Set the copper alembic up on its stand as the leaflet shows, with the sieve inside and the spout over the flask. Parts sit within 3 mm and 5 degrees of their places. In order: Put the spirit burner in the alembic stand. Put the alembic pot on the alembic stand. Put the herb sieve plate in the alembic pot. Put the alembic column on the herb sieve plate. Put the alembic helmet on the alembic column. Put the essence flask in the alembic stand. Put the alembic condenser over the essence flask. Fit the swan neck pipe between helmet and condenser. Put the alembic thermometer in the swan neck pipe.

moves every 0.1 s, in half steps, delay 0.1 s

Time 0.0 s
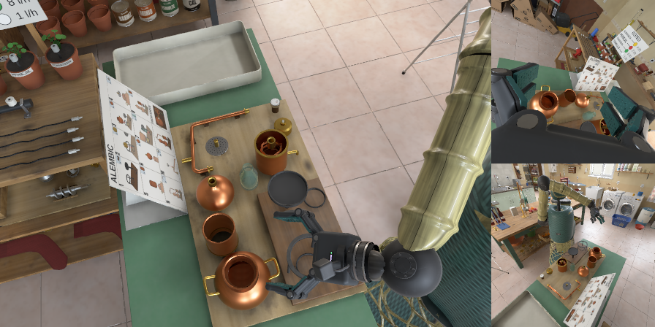C558 R503677313416545529515468594112e607606393

hold
R502504513e490506521
R504512534e473518553
R503524561498500497500e475520573
R503532578495502493492e491514579
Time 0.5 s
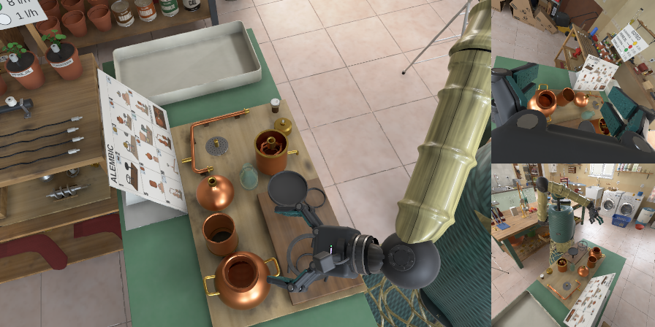C558 R503680320416546529515469594112e603609403

R509536586495504489500
R509540594493504483489
R506544598491504480500
R506544598490504478486
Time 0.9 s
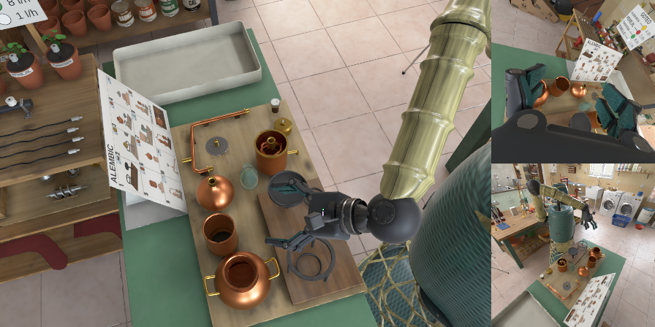C558 R505689341422556528514472595094e603613423

R508544592490504478500
R508544592490506478485
R507544595490506478500
R507542595490506478487
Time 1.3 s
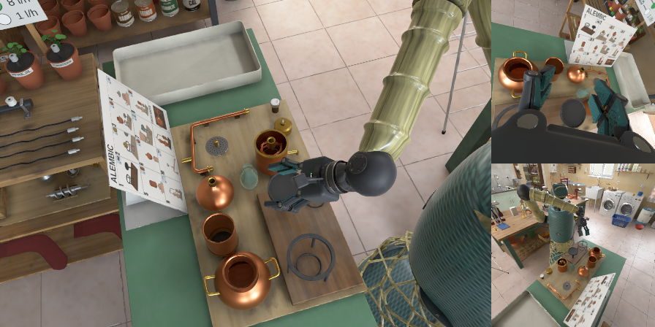C558 R506699362434570525513478597069e605620444

R507542595491506480500
R506544593491506480489
R506544593490506478500
R507542595490504478494
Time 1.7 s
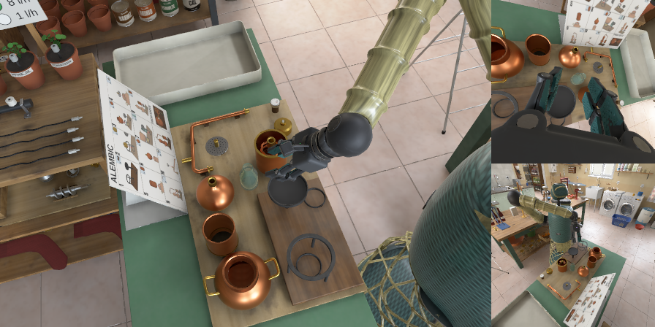C558 R507708383447582522514483598048e608630462

R509540594490504478500
R509540594490506478500e521554573
R509542594490506478500
R507542595491506480500
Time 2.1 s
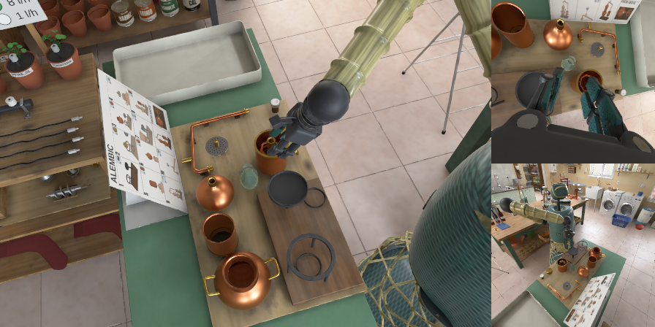C558 R509717404462591516515489598043e613642479

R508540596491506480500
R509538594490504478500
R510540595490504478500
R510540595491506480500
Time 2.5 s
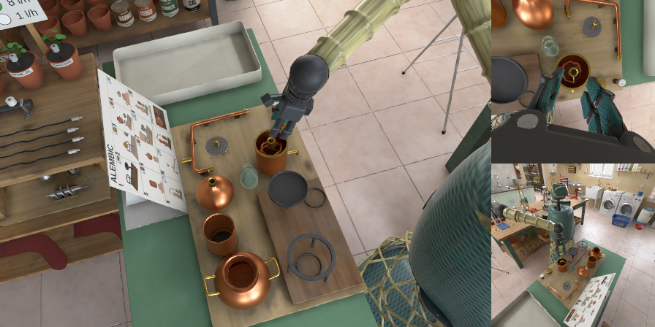C558 R510726425478597510517494598043e619653490

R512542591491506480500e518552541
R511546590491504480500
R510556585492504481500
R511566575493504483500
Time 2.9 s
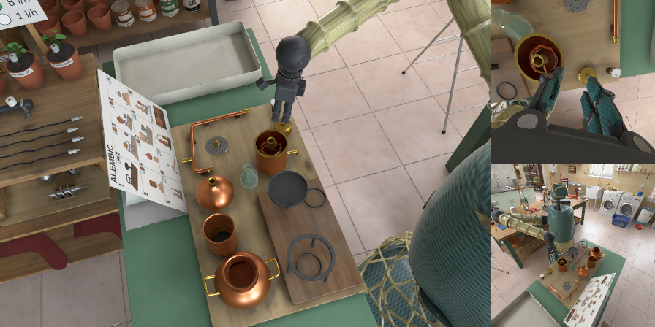C558 R513737445493600503520499598043e622664499

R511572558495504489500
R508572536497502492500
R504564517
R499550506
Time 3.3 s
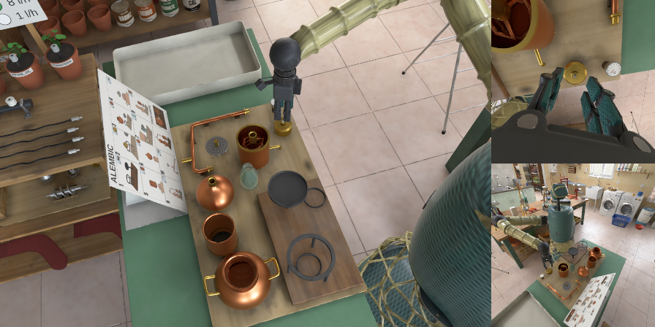C558 R514753454500600500521500598043e622672503

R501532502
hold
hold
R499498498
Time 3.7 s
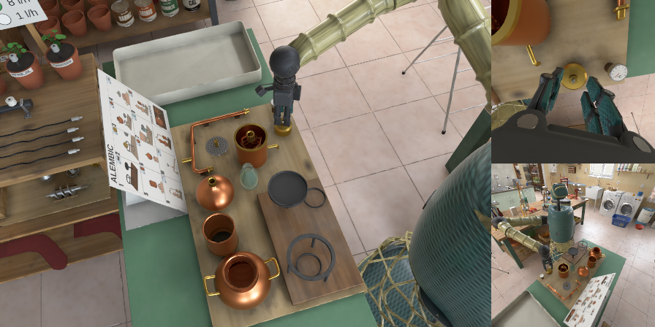C558 R514757455500600500521500598043e621674503

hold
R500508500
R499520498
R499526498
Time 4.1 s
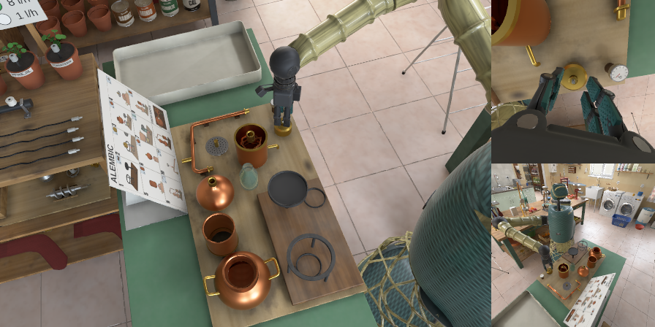C558 R514759455500600500521500598043e621675503

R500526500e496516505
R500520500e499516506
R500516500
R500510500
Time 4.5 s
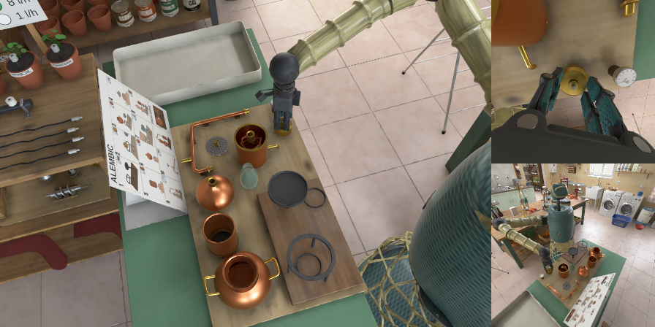C558 R514764455500600500522500598043e620678504

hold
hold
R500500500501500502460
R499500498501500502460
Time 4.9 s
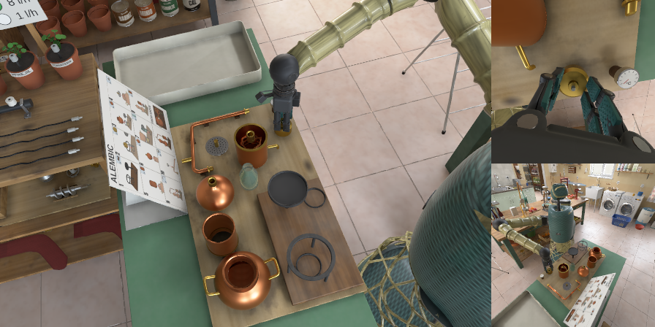C558 R514764455499600500521500598037e620678504

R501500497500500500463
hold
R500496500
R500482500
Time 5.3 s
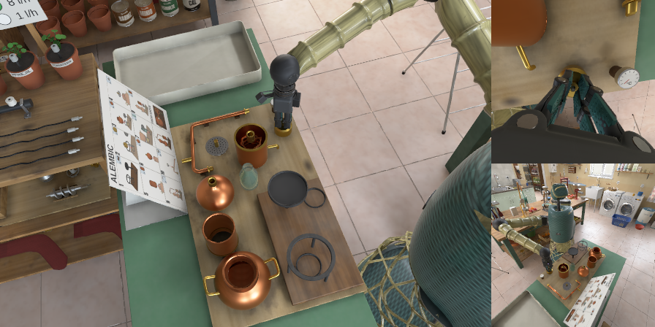C558 R514764455499600500521500598014e620678504

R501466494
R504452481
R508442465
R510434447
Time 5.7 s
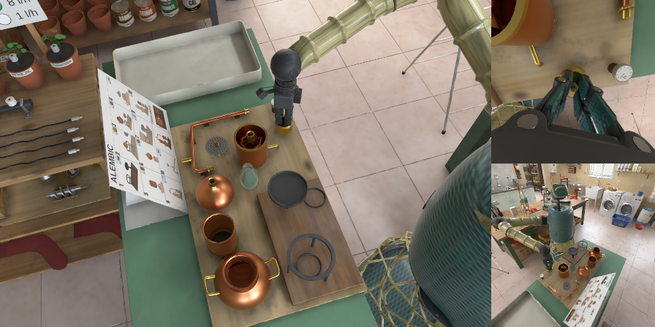C558 R515754451499600501521500598014e621672502

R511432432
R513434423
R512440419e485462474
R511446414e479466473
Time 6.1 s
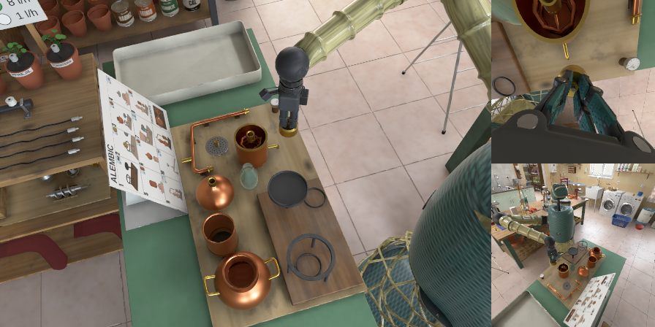C558 R518740435499600501521499598014e619663497

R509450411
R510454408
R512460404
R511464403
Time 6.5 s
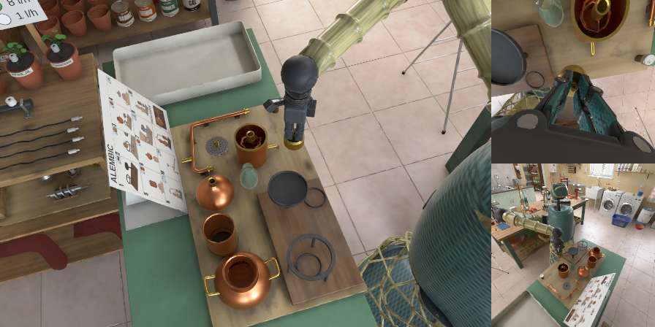C558 R521730414499600501521499598014e613654489

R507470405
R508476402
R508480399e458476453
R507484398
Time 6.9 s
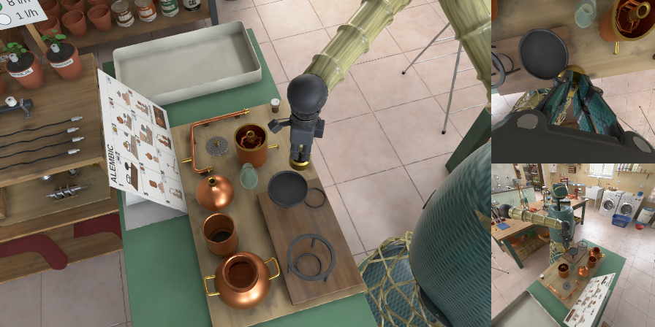C558 R523725393499600501522499598014e605647478

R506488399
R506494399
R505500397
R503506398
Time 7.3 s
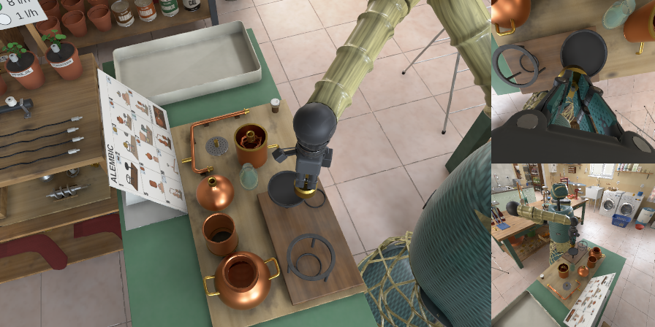C558 R525723370499600501522499598014e595641464

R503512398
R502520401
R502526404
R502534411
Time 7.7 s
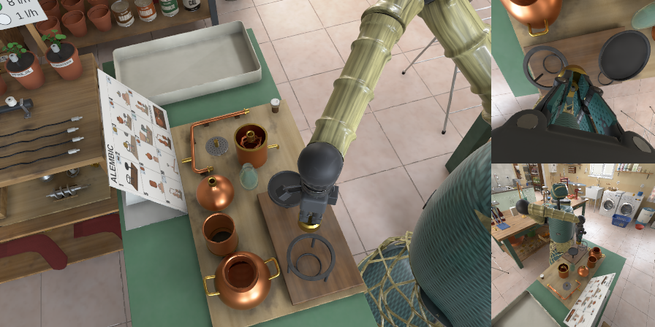C558 R525728348500600501521499598014e584639448

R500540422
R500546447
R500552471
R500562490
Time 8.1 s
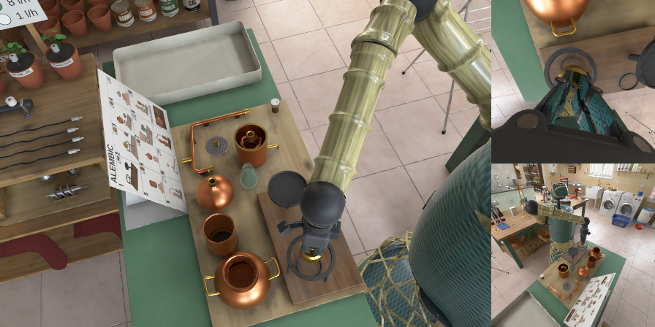C558 R526738336499600501522499598014e576641437

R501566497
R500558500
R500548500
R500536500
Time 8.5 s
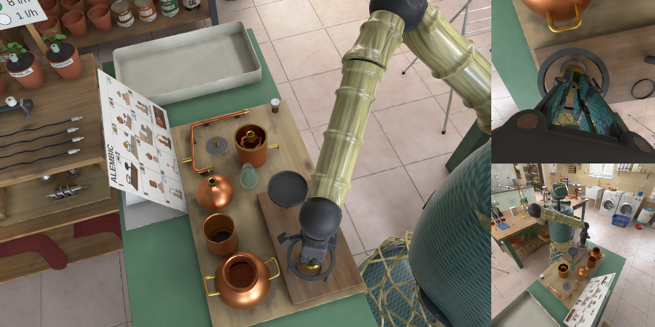C558 R526751335499600501521500598014e572646435

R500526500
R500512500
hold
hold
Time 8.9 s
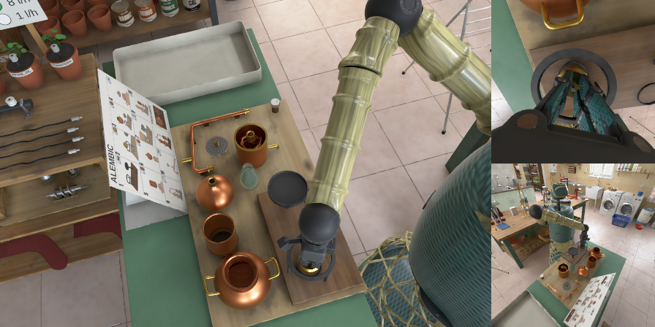C558 R525755335499600501522500598014e570647435

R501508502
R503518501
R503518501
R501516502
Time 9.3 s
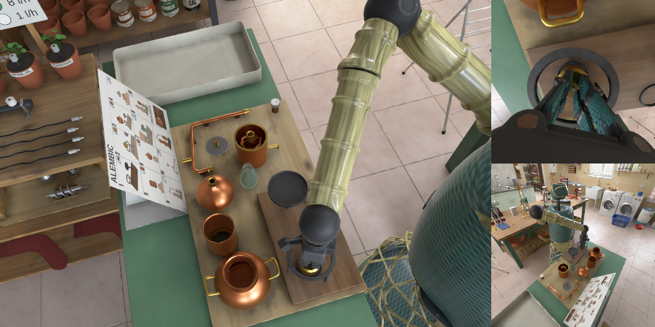C558 R526758336499600501522500598014e570648434

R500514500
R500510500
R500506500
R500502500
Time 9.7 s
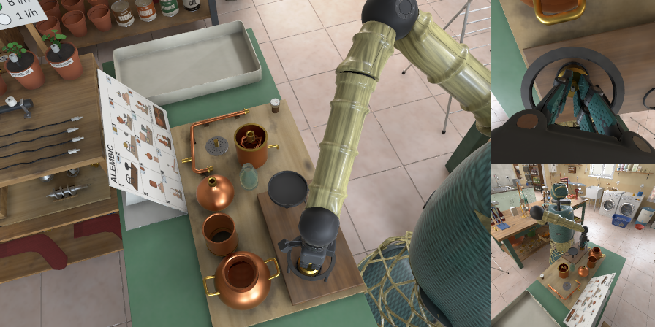C558 R526760336499600501522500598014e569649434

hold
hold
R500502500500500500516
hold
hold
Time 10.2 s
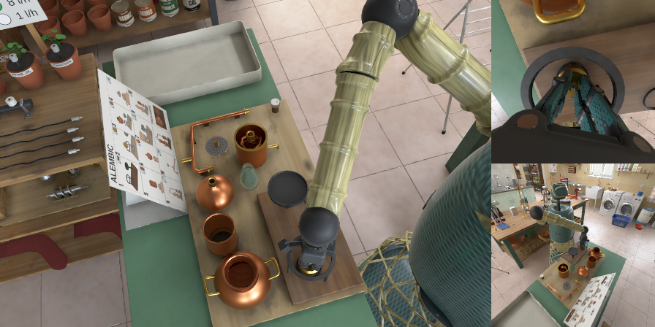C558 R526760336499600501522500598030e569649434

hold
R500488500
R500466500
R500446500
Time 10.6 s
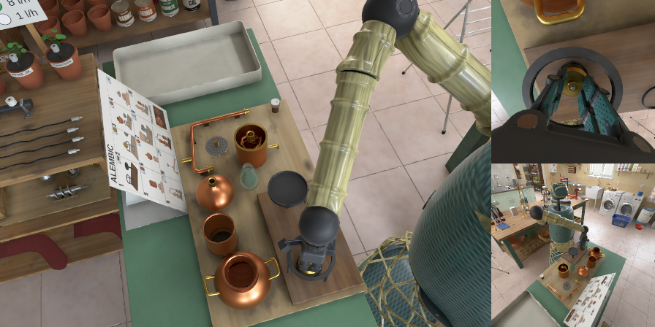C558 R526757336499600500521500598030e570647435

R500436500
R494434499499496503500
R490438500496488505500
R484448499494480509503
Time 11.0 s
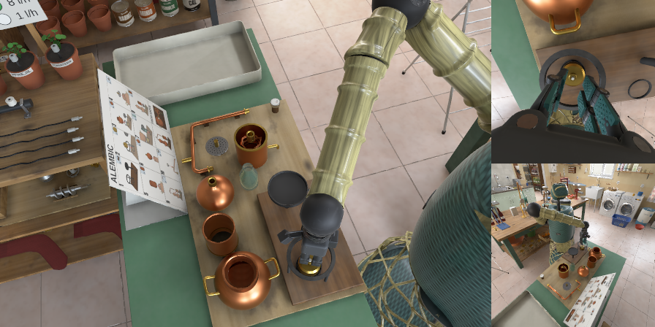C558 R525744336498600500519501598030e574644437

R478460500494474512500
R473468499494468512511
R470472499492466513500
R468474500490468514516
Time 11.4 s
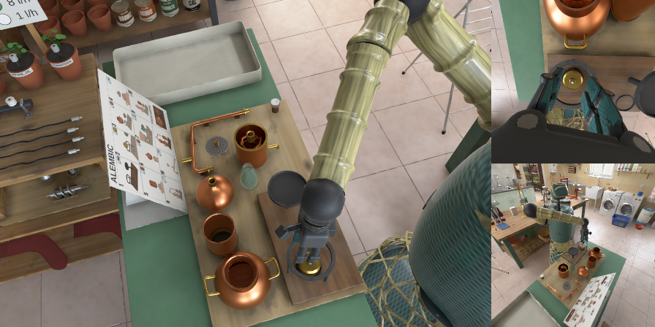C558 R519735335489599492494507600043e576646444

R467478498491468516500
R466480497493468515521
R464484498492468513500
R463486499490468514522
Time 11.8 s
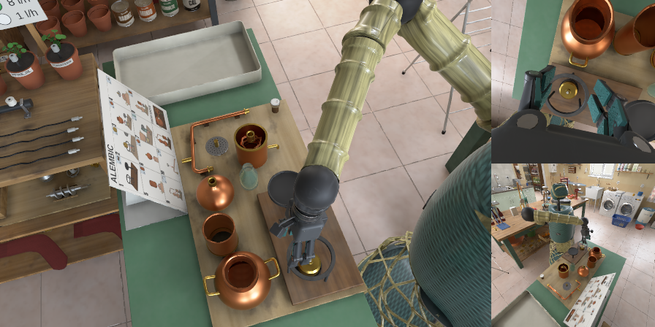C558 R512730335482597482469512594076e575653451

R463488499491468516500
R462490497493468515518
R461492496493468515500
R459494497490468514510
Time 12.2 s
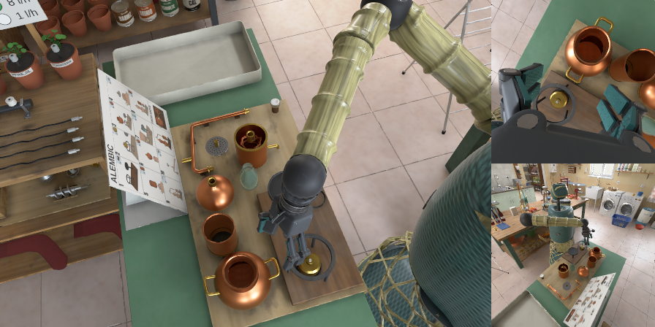C558 R503728334478593472445512583105e572662456

R462494497490468514500
R462498497491468516500
R461502493491468516500
R461504493490468514500
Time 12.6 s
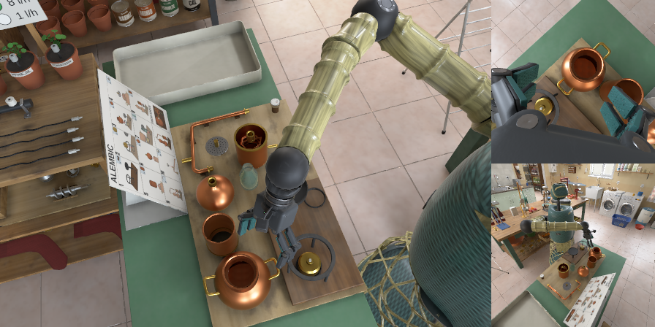C558 R494727333477588459425510565112e568675461

R463508492490468514500
R464512491491468516500
R468516488493468515500
R470522489492470513500
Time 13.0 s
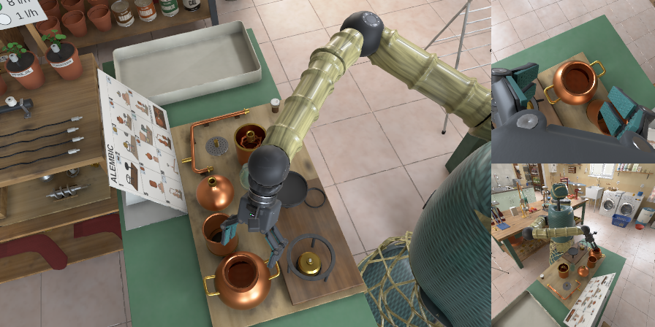C558 R486730331480583448410505543112e564689462

R475526485492474513500
R480530482494480509500
R486532480496486505500
R493524486498492504500
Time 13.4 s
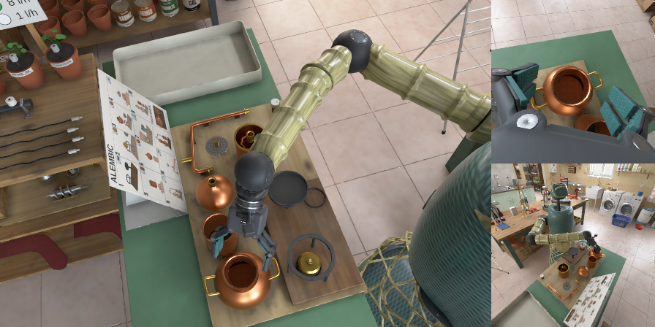C558 R482736328484579442404501528112e560701460

R498512494
hold
hold
hold
R497514492
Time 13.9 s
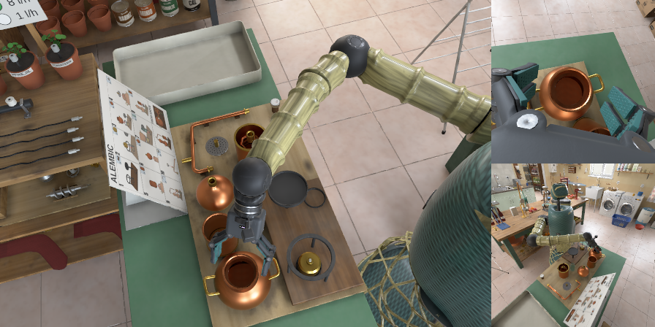C558 R482738327483579441404500527112e559703460

R494530485
R493534483499502498500
R495530486
R498522489
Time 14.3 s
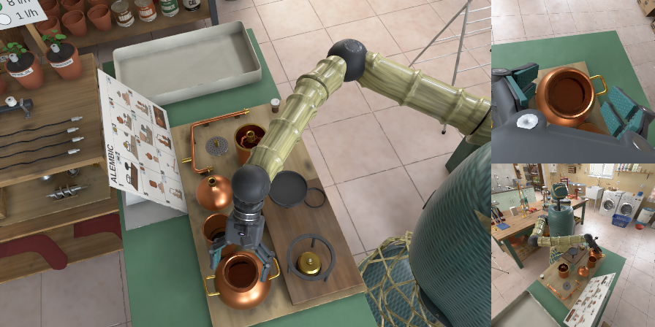C558 R480744324484579441404501527112e557706457

R499516491
R499508496
hold
R500500500500500500460
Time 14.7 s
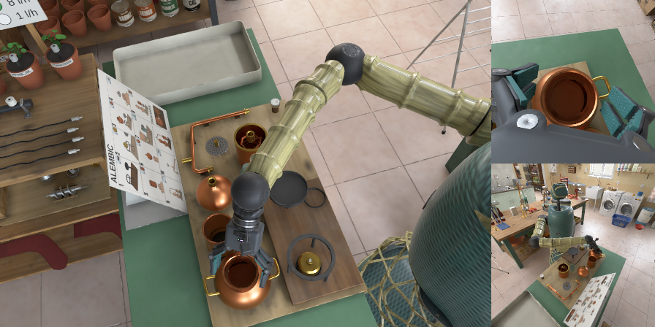C558 R480747322483579441404500528112e557707456

R500500500500500500460
R500500500500500500460
R500500500500500500460
R500498500500500500490
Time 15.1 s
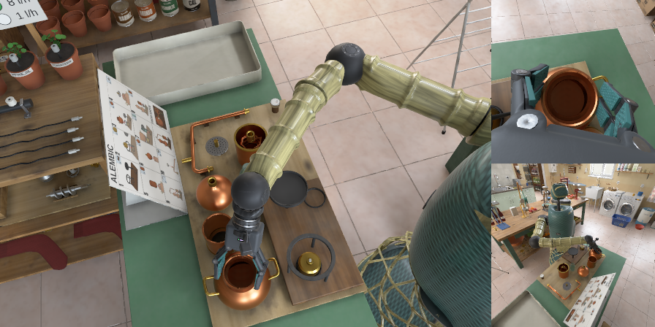C558 R480747322483579441404500528089e557707456

R502484499500500500490
R503468501500502500490
R508450502500508500500
R514440503501516502500
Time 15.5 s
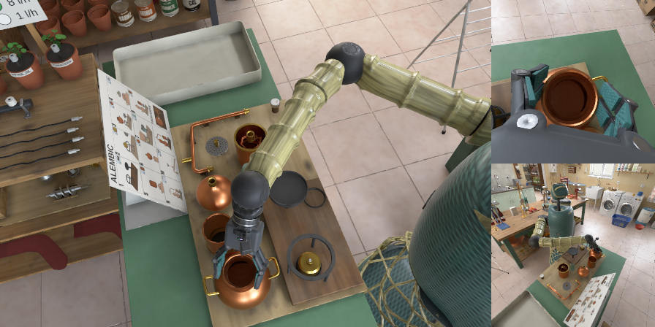C558 R480743323483579441404501529089e557703457

R518444502501524502500
R521450502500530500500
R521454505500532500500
R521456505500534500500
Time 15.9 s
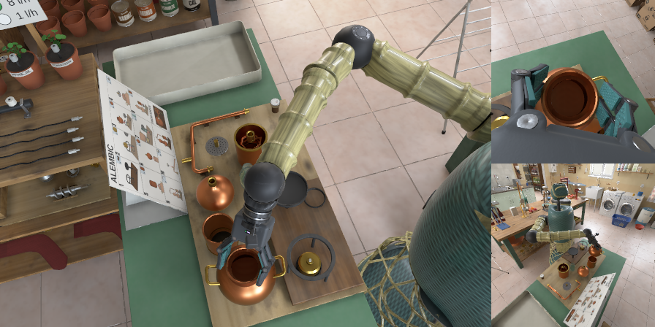C558 R484732323471579446412500548089e562686458

R524458503500534500500e527424496
R525458505502534499500
R527460508502534499500
R529460507501534502500
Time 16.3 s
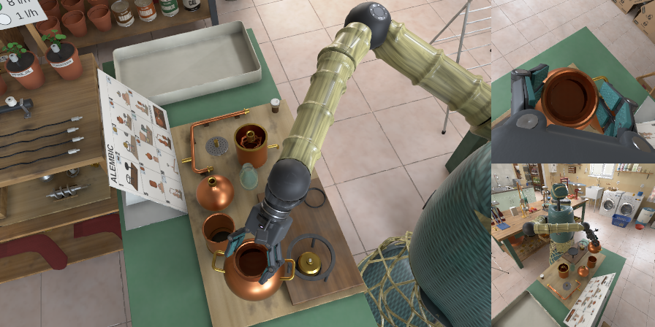C558 R489724324459579454426500567089e567673457

R531462506501534502500
R532462507500534500500
R535466508500534500500
R534468511502534499500
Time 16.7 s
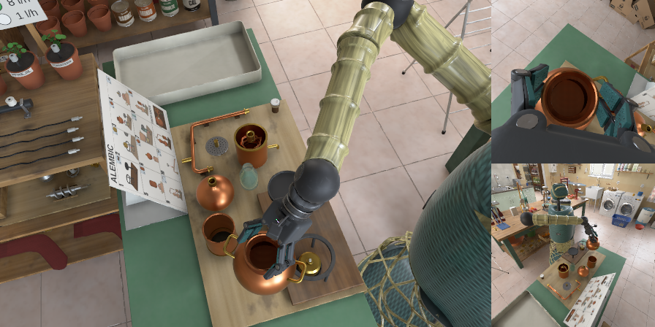C558 R496715326447579468449500586089e576652452

R537470511502534499500
R540472512500534500500
R541476513500534500500
R542482515500536500500
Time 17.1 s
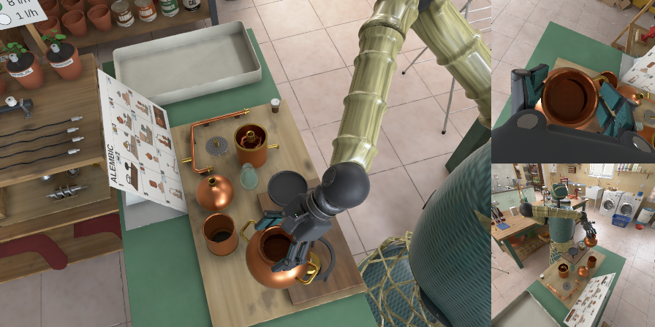C558 R503710328441579482470500595089e582642448

R542488515500536500500
R543494514502534499500
R542500515502532499500
R539508514502532499500
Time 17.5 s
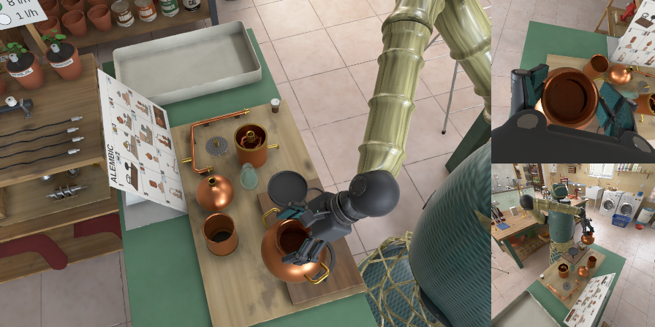C558 R513708332438578500500500600089e590629440

R535514515500530500500
R531518513500526500500
R528526512502520499500
R523530509502514499500
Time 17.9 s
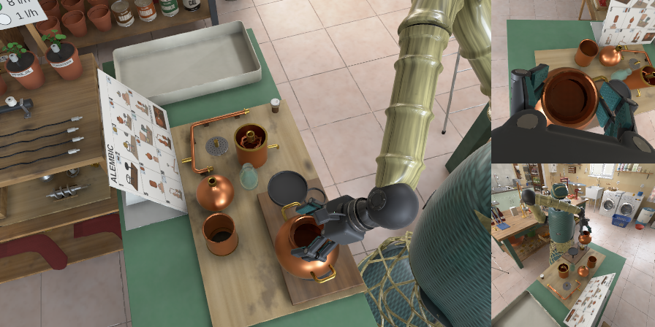C558 R521712335439578513521500598089e593624433

R516530506499508498500
R508524504499504498500
R504512502
R502502499
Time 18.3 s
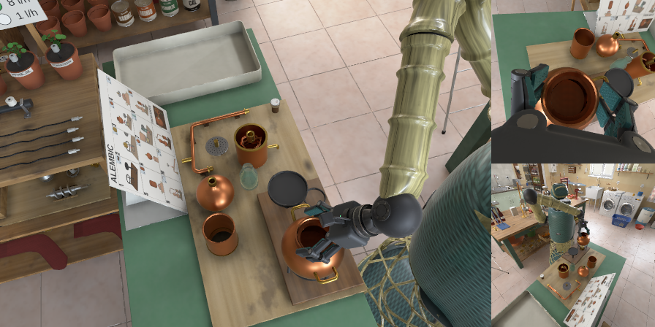C558 R523718337440579516527500596089e591624432

hold
hold
R502506499500502500500
R501512497500504500500
